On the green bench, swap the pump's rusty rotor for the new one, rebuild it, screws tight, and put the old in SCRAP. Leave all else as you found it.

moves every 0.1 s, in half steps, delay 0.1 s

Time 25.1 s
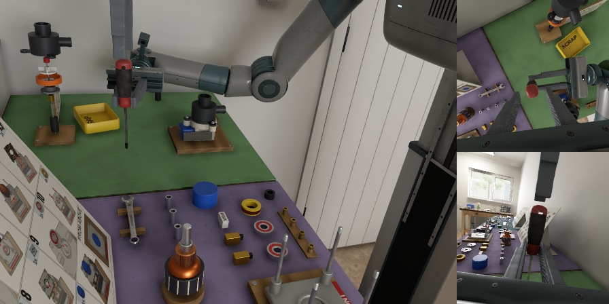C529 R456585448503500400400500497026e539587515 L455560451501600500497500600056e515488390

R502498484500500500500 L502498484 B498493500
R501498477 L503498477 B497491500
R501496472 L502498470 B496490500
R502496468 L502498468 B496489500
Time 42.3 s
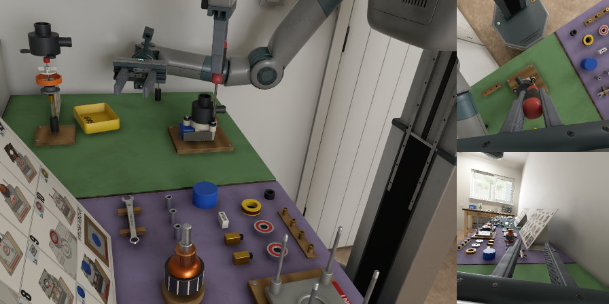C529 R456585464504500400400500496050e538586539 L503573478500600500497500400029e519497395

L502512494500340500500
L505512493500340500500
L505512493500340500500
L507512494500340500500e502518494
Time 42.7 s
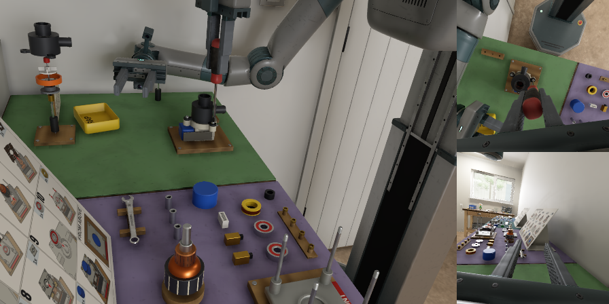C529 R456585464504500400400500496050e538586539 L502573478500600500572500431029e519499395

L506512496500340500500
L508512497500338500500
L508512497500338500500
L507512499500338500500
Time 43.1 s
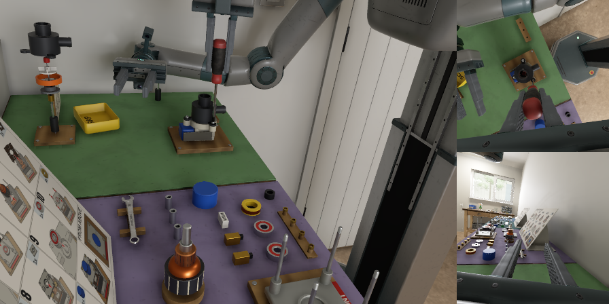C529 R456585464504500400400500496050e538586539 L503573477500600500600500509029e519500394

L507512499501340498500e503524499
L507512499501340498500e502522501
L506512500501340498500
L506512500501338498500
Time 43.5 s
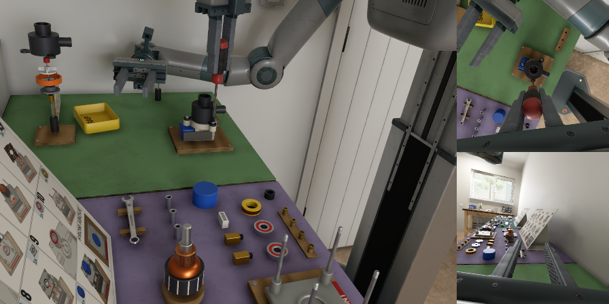C529 R456585464504500400400500496050e538586539 L503573477500600500559500581029e519503394

L506512502501338498500
L506512502503338499500
L504512502502340501500e504528502
L504512502502340501500
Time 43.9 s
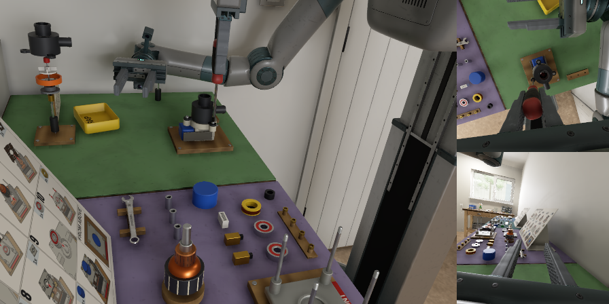C529 R456585464504500400400500496050e538587539 L503573478500600500478500597029e520506395

L503512503503340499500
L501512503503342499500
L502512501503376499500
hold
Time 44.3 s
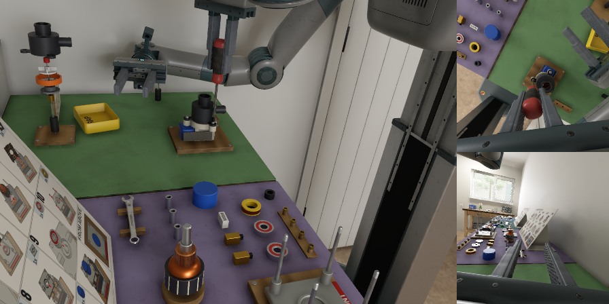C529 R456585464504500400400500496050e538586539 L503573478500600500412500548029e520509395

L503512499502464501500
hold
hold
hold
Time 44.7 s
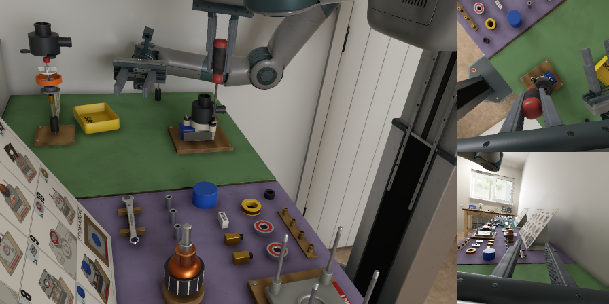C529 R456585464504500400400500496050e538586539 L503573478500600500402500517029e520511396

L503500499
L503490499503506499500
L503488499501546498500e498482495
L503488497500592500500
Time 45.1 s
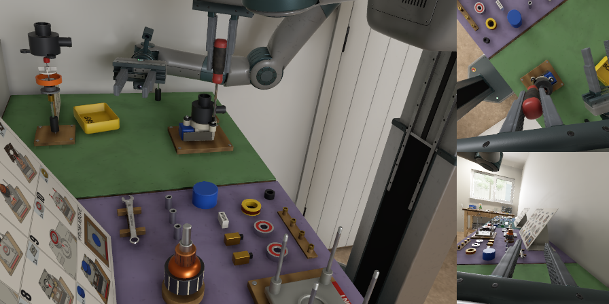C529 R455585464504500400400500496050e538586539 L503572478500600500402500518029e520511395

L505490498500630500500
L506494496500648500500
L504496495500656500500
L502498496500658500500
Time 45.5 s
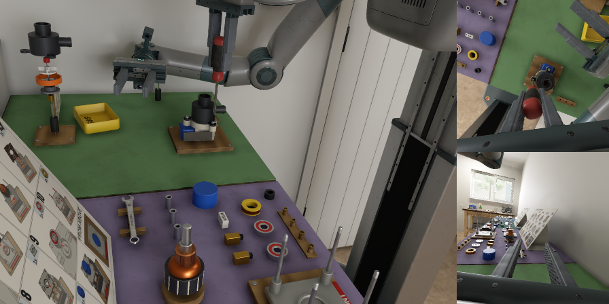C529 R456585464504500400400500496050e538587540 L504571478500600500433500575029e520508395

L502498496500658500500e498480499
L502498496500658500500
L503498497500658500500
L503498497500658500500
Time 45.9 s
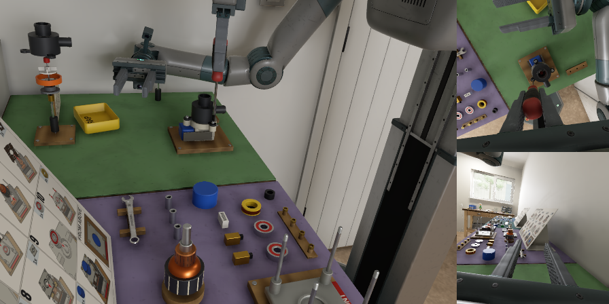C529 R455585464504500400400500496050e538586540 L503571478500600500512500599029e520505394

L502498496500658500500
L500498496500658500500e498482499
L499498497500658500500
L499498497500658500500
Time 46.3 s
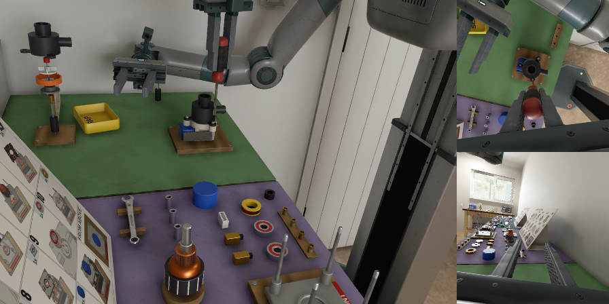C529 R456585464504500400400500496050e538586539 L503571477500600500583500556029e519503394

L500498500500658500500
L500498500500658500500
L500498500502658501500
L502498501502658501500e498488504
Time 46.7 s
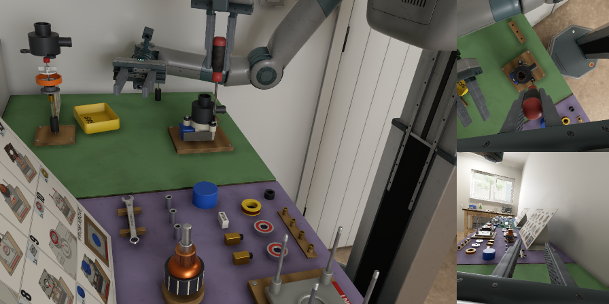C529 R456585464504500400400500496050e538586539 L503571477501600499597499475029e519500395

L502498501502658501500
L502496501500660500500
L504498502500660500500
L504498502500658500500
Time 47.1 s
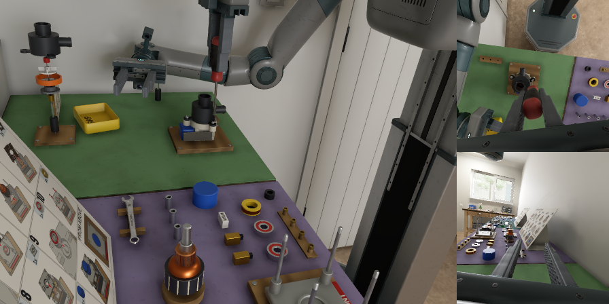C529 R456585464504500400400500496050e538586539 L502571478500600500545500411029e519498395

L504500502502652501500e499494502
L504508500502616501500
L504516500502564501500
L503516497500488500500
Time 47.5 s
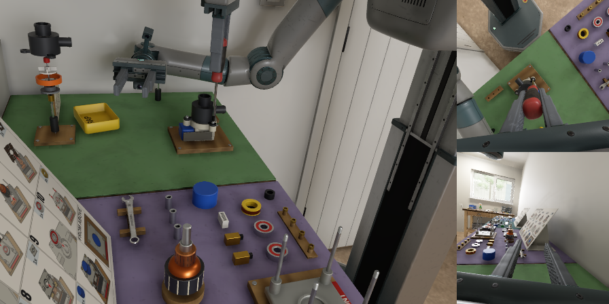C529 R456585464504500400400500496050e538586539 L503572478500600500471500404029e519497395

L502512496500420500500
L502512496500374500500
L502510496500350500500e502516496
L502510494500342500500
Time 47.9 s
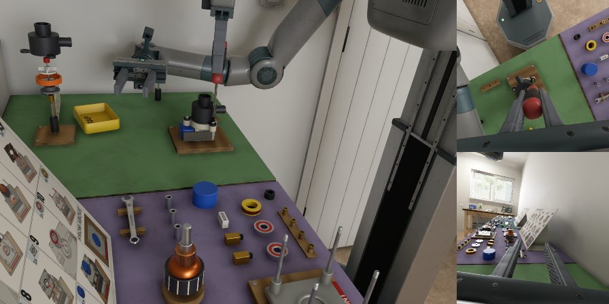C529 R456585464504500400400500496050e538586539 L503573478500600500507500400029e519499395

L504510495500340500500
L504510495500340500500
L504510495500340500500
L506510496501340498500
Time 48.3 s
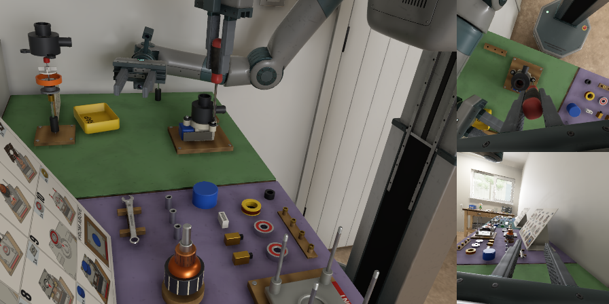C529 R456585464504500400400500496050e538587539 L503573478500600500579500439029e519500395

L506510496501340498500e503522499
L505510498501338498500e503520499
L507510499500338500500
L507510499500338500500
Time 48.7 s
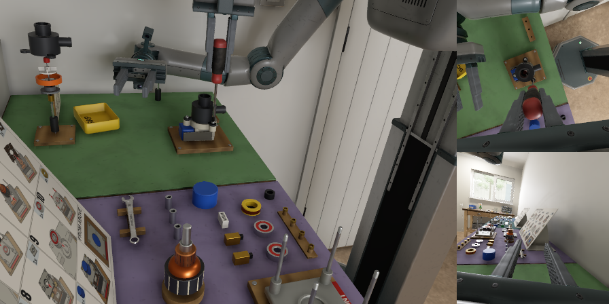C529 R456585464504500400400500496050e538586539 L503573477500600500598500520029e519503394

L507510499500340500500
L506510500501340498500
L504510500503340499500e504530502
L504510500503338499500e504530502
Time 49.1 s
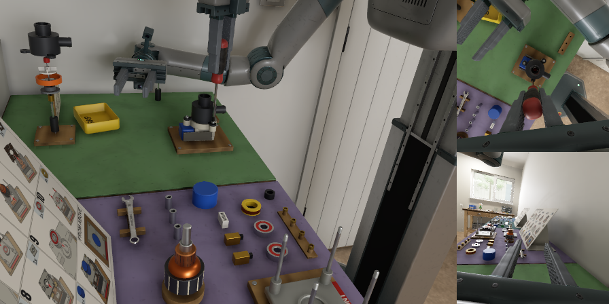C529 R456585464504500400400500496050e538586539 L503573477500600499550501587029e520506395

L504510502503338499500e504528502
L504510502502338501500
L504510502502340501500
L504510502502340501500
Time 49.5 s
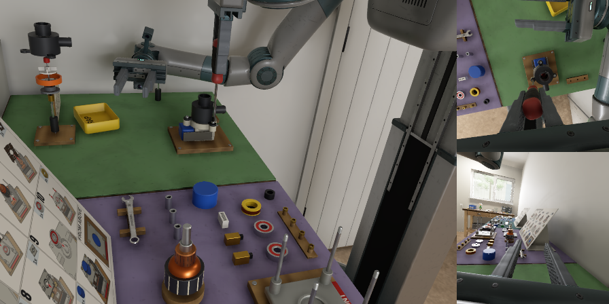C529 R456585464504500400400500496050e538586539 L503572478500600500467500594029e520509395

L502510501502340501500
L502510501502342501500e506532500
L500510500502376501500e506528502
Le504520500
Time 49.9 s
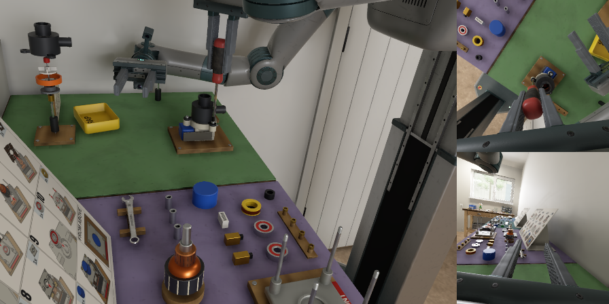C529 R456585464504500400400500496050e538586539 L503572478500600500408500539029e521513396

hold
L503510499500486500500
hold
hold
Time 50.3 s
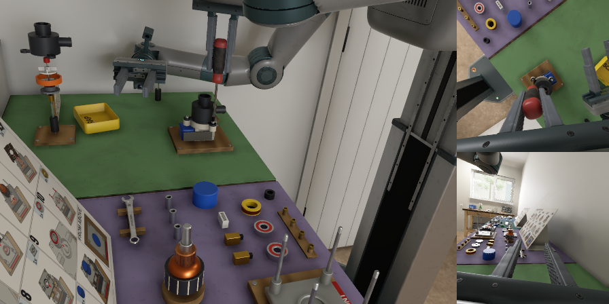C529 R456585464504500400400500496050e538586539 L503572478500600500401500517029e521515396

hold
L503500499
L503490499502506501500e498484495
L503488497502546501500e493454491
L503488497502592501500e492444488
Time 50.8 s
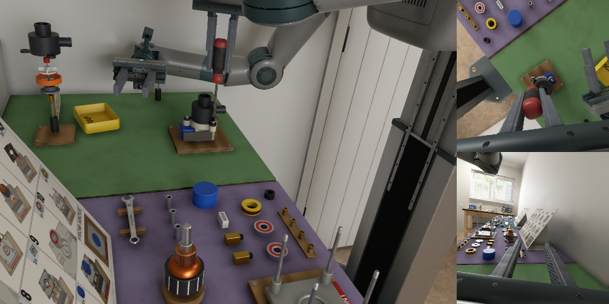C529 R455585464504500400400500496050e538586539 L503572478500600500402500518029e521514396

L503490497502630501500
L506494496500650500500
L506496496500656500500
L504498495498658499500
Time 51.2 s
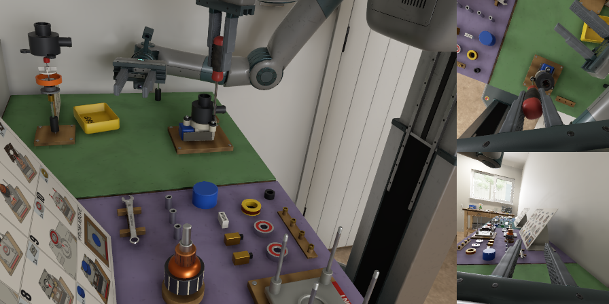C529 R456585464504500400400500496050e538587540 L503571478500600501433499575029e520507395

L502498496498658499500
L502498496500658500500e498480499
L502498496500658500500
L502498496500658500500
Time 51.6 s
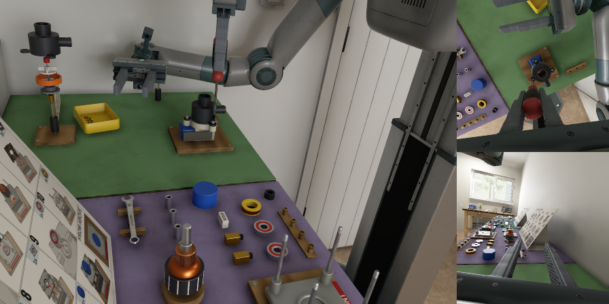C529 R456585464504500400400500496050e538587540 L503571478500600500512500599029e519504395

L502498496500658500500
L501496498500658500500
L501496498500658500500
L501498498500658500500e498488504
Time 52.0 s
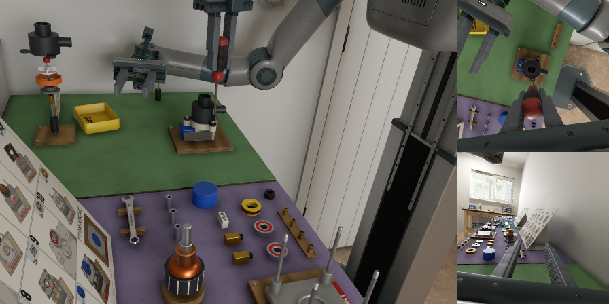C529 R456585464504500400400500496050e538587540 L503571477500600500583500556029e519502394

L501498498500658500500
L500498500500658500500
L500498500500658500500
L500498500502658501500e498490504
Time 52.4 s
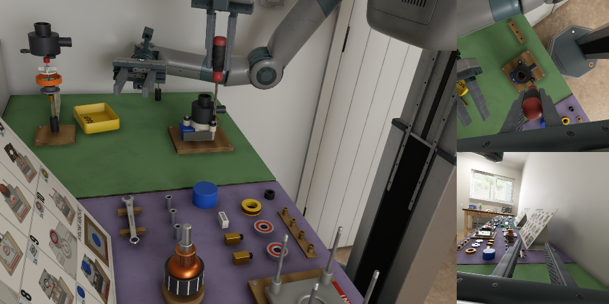C529 R456585464504500400400500496050e538586539 L503571477501600499597499475029e519500395

L500498500502660501500
L502498501502660501500
L504498502500658500500
L504498502500658500500e499492502
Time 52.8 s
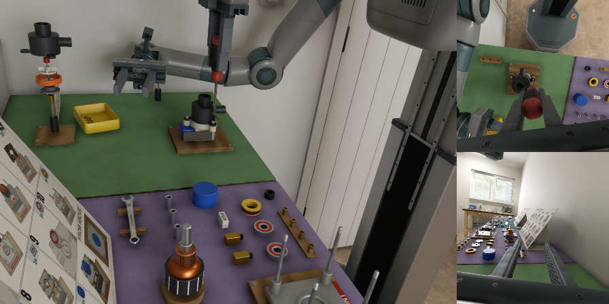C529 R456585464504500400400500496050e538586539 L502571478500600500544500410029e519498395

L504498502500652500500
L504506502500616500500
L503516499502564501500
L503518499502488501500
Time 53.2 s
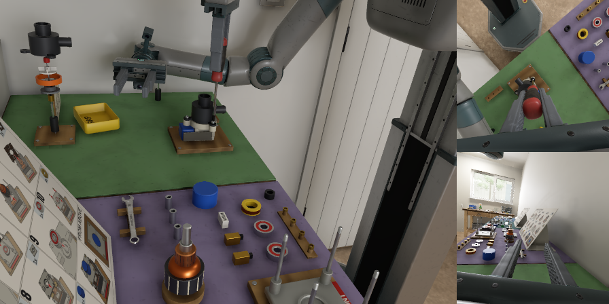C529 R456585464504500400400500496050e538586539 L503572478500600500471500404029e519497395

L502512496500420500500e502514496
L502512496500374500500e502514496
L502510496500352500500
L502510494500344500500
